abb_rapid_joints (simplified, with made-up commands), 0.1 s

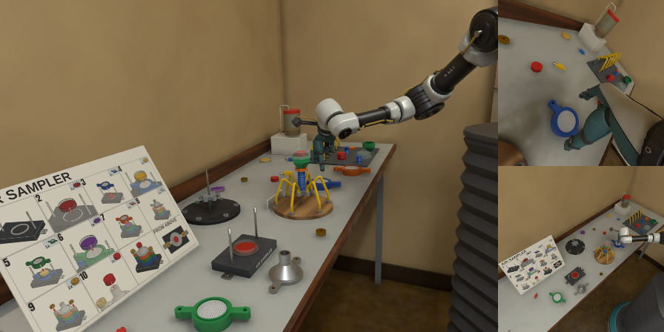R joints -10 54 100 17 -98 111, 307 -590 89, 1 -1 -100, -24 -97 0, 93, tips 15 -8 124, 24 98 127, 6 102 126, -10 40 66, -22 39 59. Torso joints 401. Base. Camera 794 597 461, -18 -94 -28, -97 21 -7
MoveAbsJ [-10.4,53.6,100.0,17.4,-98.4,111.0], v10, fine, tool0;
g_MoveTo 93.3;
Set_thumb [14.9,-8.4,123.9];
Set_index [23.6,97.7,126.7];
Set_middle [6.2,102.1,125.5];
Set_ring [-10.0,40.2,65.8];
Set_little [-21.6,38.8,59.4];
Set_torso [401.4];
Set_base [0.0,0.0,0.0];

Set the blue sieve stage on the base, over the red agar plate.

MoveAbsJ [-8.7,48.5,95.7,12.7,-96.3,107.8], v300, fine, tool0;
g_MoveTo 93.8;
Set_thumb [14.9,-8.7,124.7];
Set_index [24.2,101.9,125.5];
Set_middle [6.1,101.8,125.6];
Set_ring [-10.0,40.0,65.8];
Set_little [-21.4,38.8,59.5];
Set_base [-0.1,0.0,0.0];
